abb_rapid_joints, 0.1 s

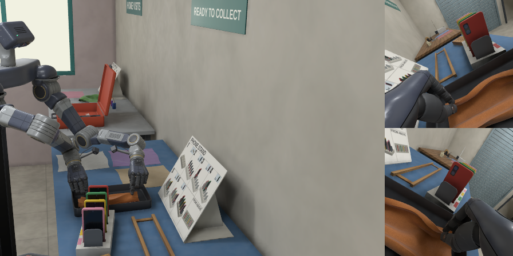R joints 16 83 -126 103 43 -104 161, 456 -171 50, 29 -16 -94, 49 -82 29, 0, tips 16 38 125, 17 51 126, 6 45 63, -10 43 56, -22 42 51. L joints -6 49 -18 45 60 -60 -51, 618 -75 51, 0 -34 -94, -49 82 -29, 0, tips 16 -38 125, 17 -51 126, 6 -45 63, -10 -43 56, -22 -42 51. Torso joints 572. Base. Camera 1176 -1644 820, -19 94 -28, 98 21 4
T_ROB_R: MoveAbsJ [15.9,83.1,-125.8,102.8,43.0,-103.9,160.7], vmax, fine, tool0;
T_ROB_R: g_MoveTo 0.0;
T_ROB_R: Set_thumb [15.9,37.8,124.7];
T_ROB_R: Set_index [16.7,51.3,125.6];
T_ROB_R: Set_middle [6.5,45.1,62.6];
T_ROB_R: Set_ring [-10.1,42.8,55.6];
T_ROB_R: Set_little [-22.1,42.1,50.6];
T_ROB_L: MoveAbsJ [-5.8,48.7,-18.0,45.1,60.2,-60.3,-51.0], vmax, fine, tool0;
T_ROB_L: g_MoveTo 0.0;
T_ROB_L: Set_thumb [15.6,-38.2,125.0];
T_ROB_L: Set_index [16.6,-51.3,125.6];
T_ROB_L: Set_middle [6.1,-44.6,63.0];
T_ROB_L: Set_ring [-9.7,-42.6,55.7];
T_ROB_L: Set_little [-21.9,-41.5,50.5];
Set_torso [571.6];
Set_base [0.0,0.0,0.0];

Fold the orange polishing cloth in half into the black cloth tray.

T_ROB_R: MoveAbsJ [16.8,84.5,-122.1,105.5,45.2,-104.7,159.7], vmax, fine, tool0;
T_ROB_R: g_MoveTo 0.2;
T_ROB_R: Set_thumb [20.0,74.4,106.0];
T_ROB_R: Set_index [24.2,15.9,104.5];
T_ROB_R: Set_middle [6.5,44.6,62.9];
T_ROB_R: Set_ring [-10.6,42.4,56.0];
T_ROB_R: Set_little [-21.4,41.3,51.4];
T_ROB_L: MoveAbsJ [-4.3,49.2,-19.6,49.3,56.9,-64.6,-45.5], vmax, fine, tool0;
T_ROB_L: Set_thumb [19.8,-74.7,106.1];
T_ROB_L: Set_index [24.2,-16.0,105.0];
T_ROB_L: Set_middle [6.1,-43.9,63.5];
T_ROB_L: Set_ring [-10.7,-42.2,55.9];
T_ROB_L: Set_little [-21.4,-41.3,50.7];
